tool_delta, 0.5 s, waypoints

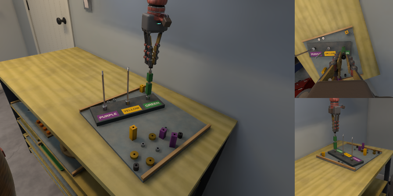R 38 269 706, 0 100 0, 87 0 49, 16. Base. Camera 496, 4 54 84, 100 -8 0

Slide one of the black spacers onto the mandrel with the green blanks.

R499500502500500500496 B500500500
